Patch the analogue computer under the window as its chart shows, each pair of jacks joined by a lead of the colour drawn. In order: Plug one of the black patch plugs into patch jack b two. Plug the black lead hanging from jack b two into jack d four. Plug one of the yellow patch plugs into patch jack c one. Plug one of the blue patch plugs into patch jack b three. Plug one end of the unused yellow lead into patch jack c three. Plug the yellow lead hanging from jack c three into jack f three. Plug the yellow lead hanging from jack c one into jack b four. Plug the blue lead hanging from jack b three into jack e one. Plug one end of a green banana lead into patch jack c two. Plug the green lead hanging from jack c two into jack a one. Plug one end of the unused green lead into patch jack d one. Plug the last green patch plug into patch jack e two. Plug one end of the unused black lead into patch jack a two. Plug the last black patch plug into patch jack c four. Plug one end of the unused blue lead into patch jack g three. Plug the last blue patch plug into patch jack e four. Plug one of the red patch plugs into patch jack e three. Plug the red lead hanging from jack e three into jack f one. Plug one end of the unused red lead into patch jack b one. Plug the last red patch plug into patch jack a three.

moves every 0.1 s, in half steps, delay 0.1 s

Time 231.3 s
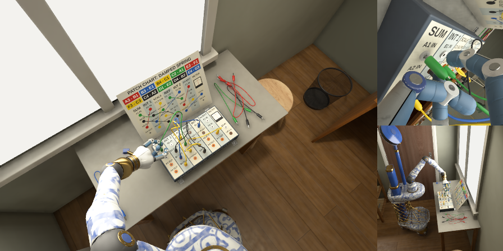C568 R475729317558563552546422543025t500528602i515508646m485508646e465632233

R491482491
R494482492
R496488495
hold
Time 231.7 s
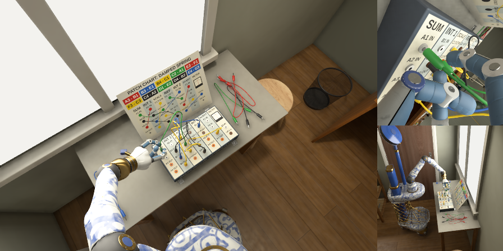C568 R473725315557563553546422543025t500528602i515508646m485508646e466629231

R500500500
hold
Ri490495499m510495499
Ri482490491m518490490
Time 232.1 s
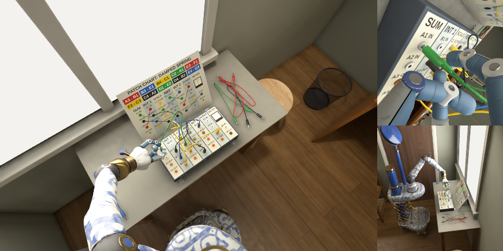C568 R473725315557563552546422543023t500528602i513507646m487507646e466629231

hold
Ri485492488m516491487
Ri478490482m522490482
Ri477491482m523491483
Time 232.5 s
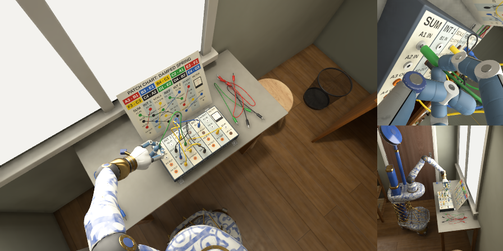C568 R474725315558563552546422542013t500528602i507502643m492502643e466629231

Ri477493481
Ri476494481
hold
hold
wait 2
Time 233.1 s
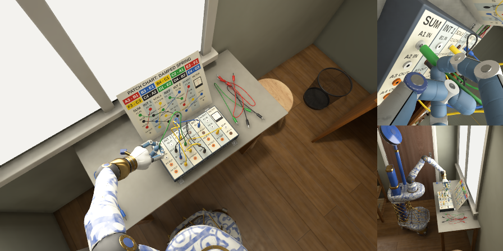C568 R474725315558563552546422542011t500528602i506501641m494501642e466629231

R497510497
R497516497
R497522499
R497526499
R497528499
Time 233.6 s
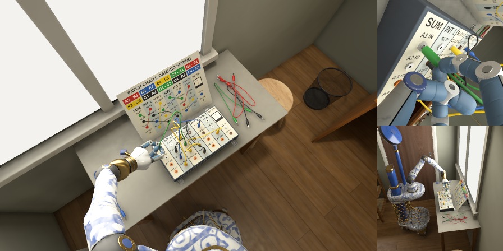C568 R473726315558562553546422542012t500528602i505504642m494503642e466630231

R497528499
hold
hold
R501522502
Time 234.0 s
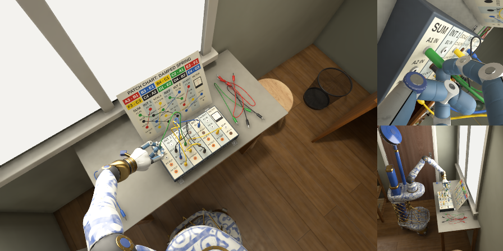C568 R473727315558562553546421542017t500528602i505509642m493508643e464632231

hold
hold
Ri492495493m507494494
Ri511506498m489506498
Rm489506498
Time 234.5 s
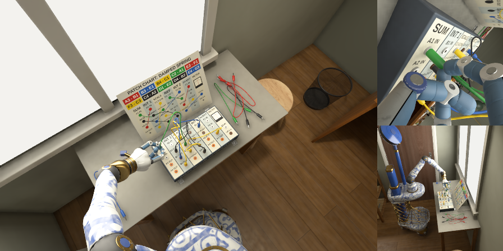C568 R473728314558562553546422542020t500528602i506511641m492510643e464632231

Ri513502497m487503497
Ri510502501m492502500
Ri502498505m500498504
Ri494494504m506494504
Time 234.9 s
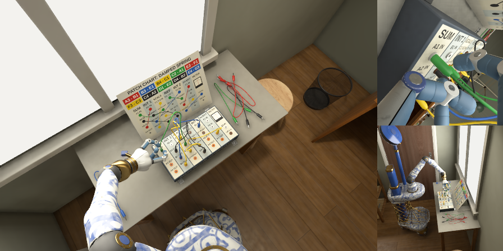C568 R473730315558563552546422543036t500528602i519515640m479515640e464633232

Ri494494503m507494503
Ri497496503m504496503
hold
hold
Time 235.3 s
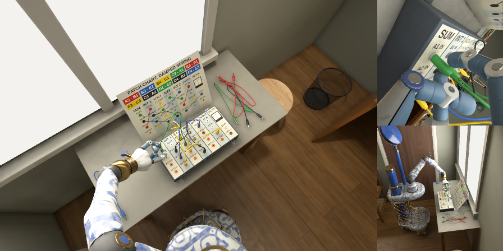C568 R473730315558563552546422543026t500528602i515509646m485509646e464633232

hold
R490488492
R478474479
R466452469
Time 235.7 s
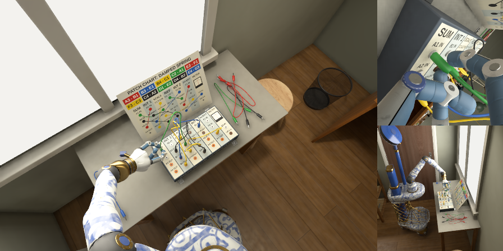C568 R471727313557563552546422543026t500528602i515509646m485509647e465631230

R460430465
R467408471500500500500
R479390477
R495382480
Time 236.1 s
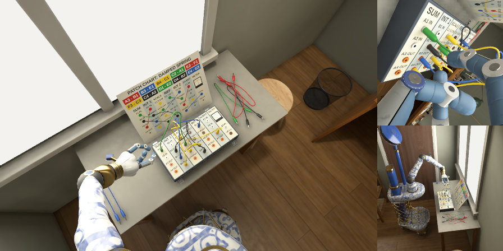C568 R464711307557563553546422543026t500528602i515509646m485509647e469624225

R514382476
R540394467
R560408458
R568428456
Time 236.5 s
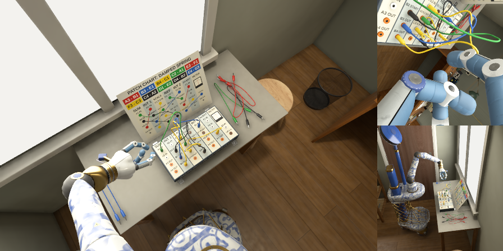C568 R469687300556563553547423543026t500528602i515509646m485509647e484611218

R567448459
R553464467
R534476478
R517488490
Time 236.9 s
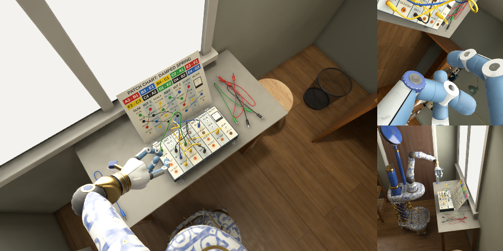C568 R482676292557563553546423543026t500528602i515509646m485509647e505602213

hold
hold
hold
hold
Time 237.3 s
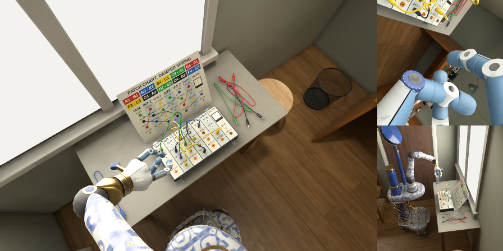C568 R483675291557563553546422543026t500528602i515509646m485509647e505601213

B499497500
B498490500
B497483500
B495477500
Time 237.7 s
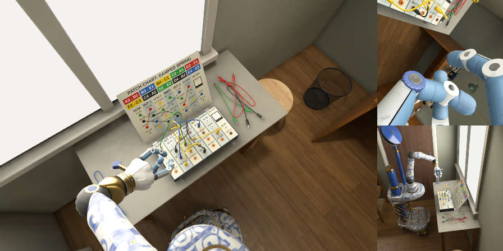C568 R487675293557563553546422543026t500528602i515509646m485509647e509601215

B494471500
R502500499 B493465499
B492460499
B491456500
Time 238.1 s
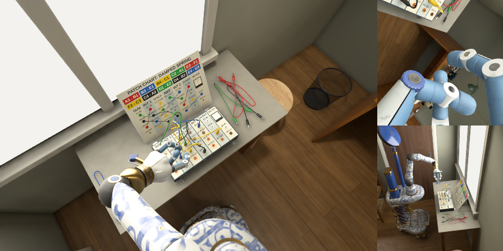C568 R498675298557563552546422543026t500528602i515509646m485509647e519601219

B490453500
B490450499
B490447499
B489446500
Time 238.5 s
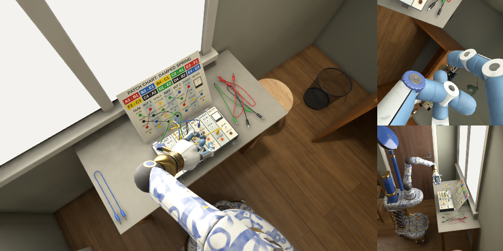C568 R519675307557563552546422543026t500528602i515509646m485509647e538601228

B489446500
B489446499
B489448499
B490450500
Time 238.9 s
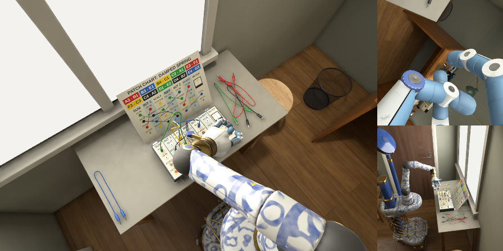C568 R541675317558563552546422543026t500528602i515509646m485509647e560601238

B491454500
B491457500
B492462499
B493466499
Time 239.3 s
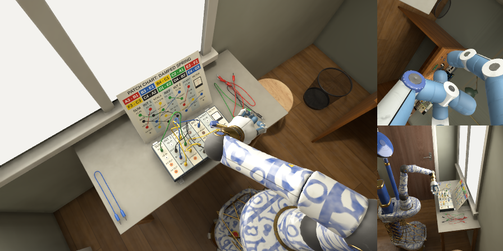C568 R560675325557563552546422543026t500528602i515509646m485509647e580601246

B494472500
B496478500
B497485500
B498492500
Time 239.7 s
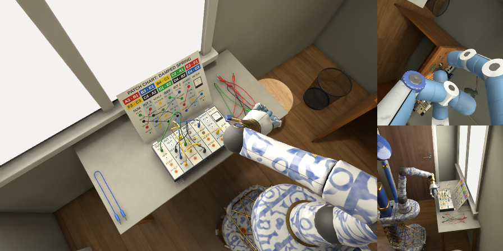C568 R571675330557563552546422543026t500528602i515509646m485509647e592601252

hold
hold
hold
hold
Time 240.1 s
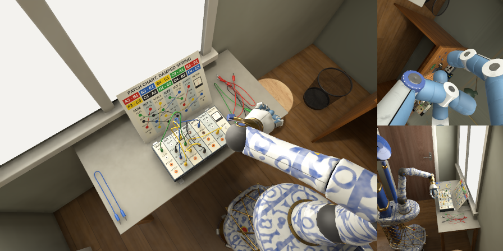C568 R572675330558563552546422543026t500528602i515509646m485509647e594601252

hold
R498490510497496497500
R496486521490488493500
R495506537483478486500
R493528552476468480500
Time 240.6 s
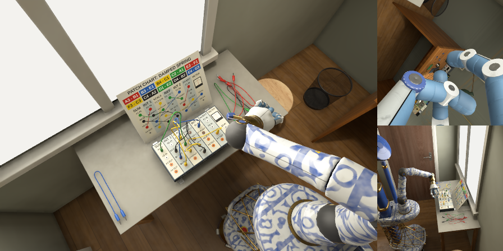C568 R571674334557563553540423549026t500528602i515509646m485509647e592602254

R489540558466456474500
R491542557458446466500
R492542554457440462500
R492544556456438461500
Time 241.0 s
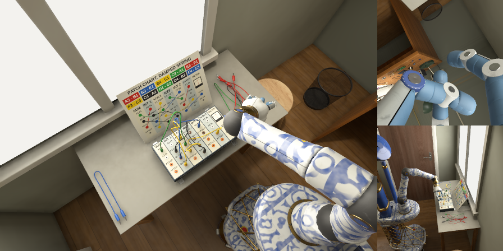C568 R569681345554565554508432573026t500528602i515509646m485509647e585605258

R491544557458436460500
R491544557458434460500
R492544554460434459500
R492544556461434458500
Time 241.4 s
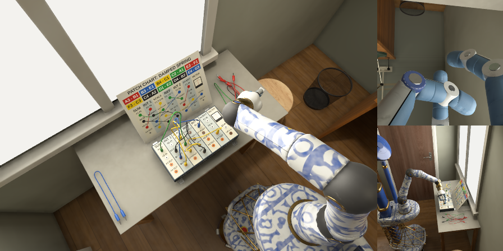C568 R567693359547567557447470579026t500528602i515509646m485509647e579610267

R491544557463434457500
R491544557463434457500
R491544557465432456500
R492544554467432456500
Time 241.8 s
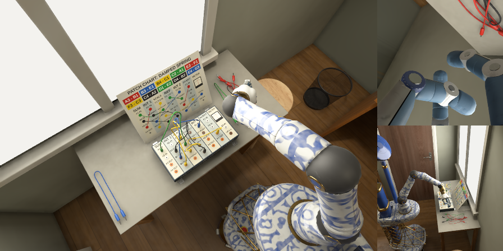C568 R565701370542569559415508551026t500528602i515509646m485509647e576614275

R492544554469432455500
R491544557471432454500
R491544557472432453500
R491544557473432455500
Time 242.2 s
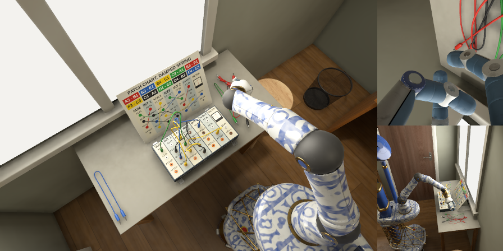C568 R563711382535570562411546499026t500528602i515509646m485509647e575620286

R491544557475432454500
R492544554478436455500
R489544553482444460500
R492546554487454466500
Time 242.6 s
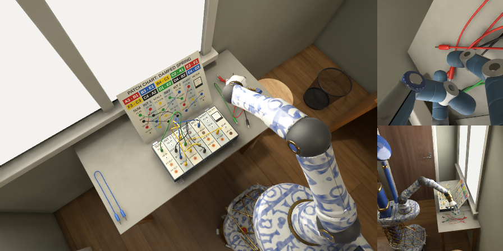C568 R560721394529571564445567450026t500528602i515509646m485509647e575629297

R493552547492468477500
R494556536494480487500
R502550528498488495500
R506536524
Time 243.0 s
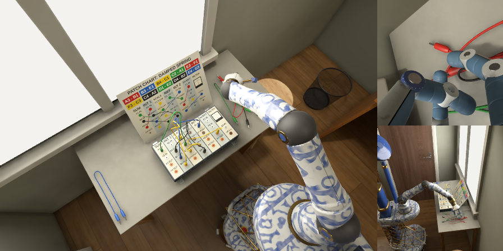C568 R559734405525571566474570434026t500528602i515509646m485509647e575642308

R504518514
R502506504
hold
hold
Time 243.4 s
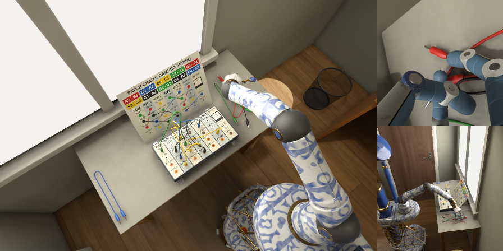C568 R559738408524571566475571434026t500528602i515509646m485509647e575644309

R503500512
R507502525
R509506531500498500500
R509508529
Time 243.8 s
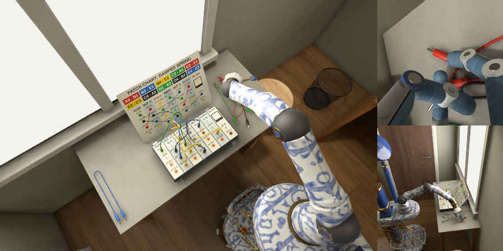C568 R560738410525571566475570434026t500528602i515509646m485509647e576646311

R505518520500498500500
R502526510
R502528504502498499500
R501526502
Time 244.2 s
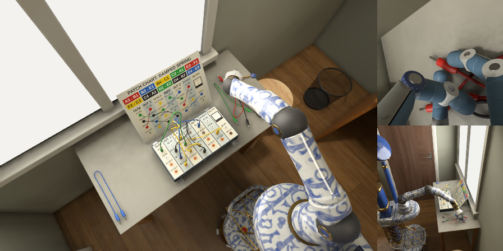C568 R561742415524571566476570433026t500528602i515509646m485509647e577651314

R500518500m499501500
Rt500500501i500504502m498505501
Ri500508503m497510502
Rt500500501i501512504m496514503
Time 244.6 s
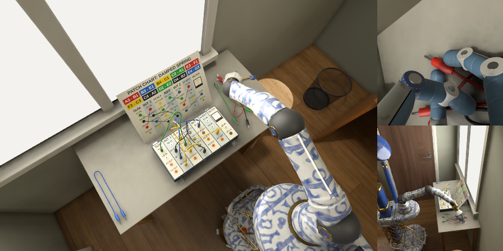C568 R561744415523570567477571434022t500528602i514505645m486505645e576652314

Rt500500501i502516504m495517504
Ri504518505m495520505
Rt500500499i506520504m495521505
hold
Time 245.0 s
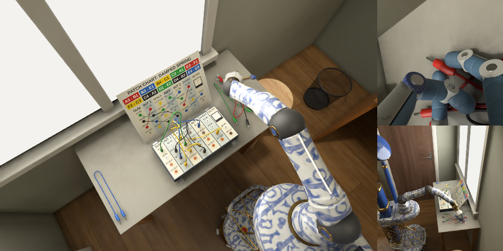C568 R562743415524570568476572434024t500528603i513508647m485509646e576652314

Ri500499500m501499500
Ri480487487m520487487
Rm520488488
Ri484494491m516494491
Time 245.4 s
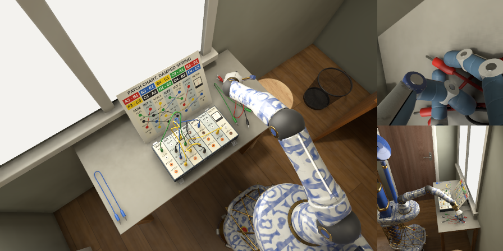C568 R561745415523570567477571434018t500528601i511501644m489501644e575653314

Rt500499499i485500493m515499493
Rt500498498
Rt500497495i486500493m515499493
Rt500499498m515497493
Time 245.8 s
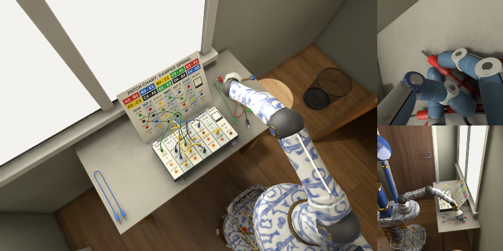C568 R561745415523571567477571433017t500527600i511500644m489499643e576653314

hold
hold
hold
R500482500
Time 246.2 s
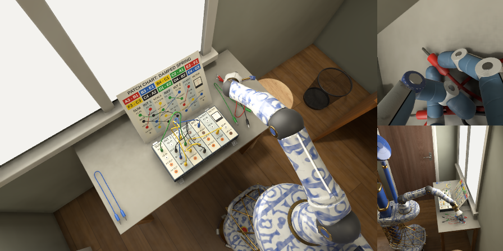C568 R561745415524570567477571434015t500526598i510500643m490496643e575653314

R499458498
R500428496500502504500
R500408491501506508500
R502396484506514517500
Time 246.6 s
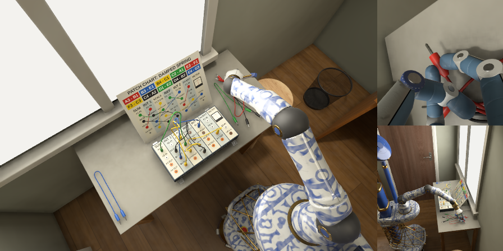C568 R561734415523571567474571434015t500526598i509503644m491495642e579643311

R505394476507522525500
R505392472509530535500
R504390470512536545500
R504392470512540552500
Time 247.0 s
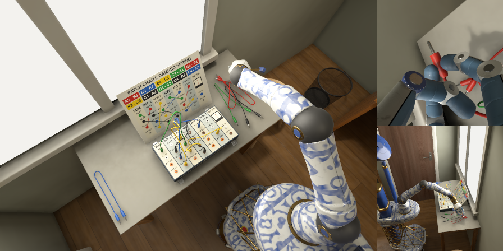C568 R562713410520571568453567443015t500526598i509504644m491494642e583630304

R506394469511544554500
R505394467509544555500
R503392468508544556500
R503392468507544554500
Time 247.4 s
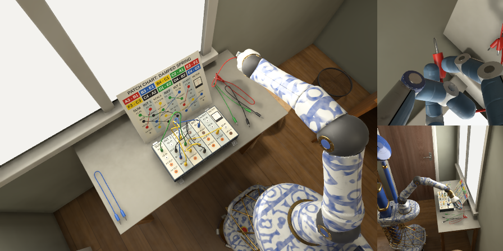C568 R563686402511572569412539473014t500526598i506507643m496492639e592614289

R505392467507544554500t500502504i491492493m506503498
R510396463505542555500i493494494m505500497
R515400456503542556500
R515422460503534545500t500500501
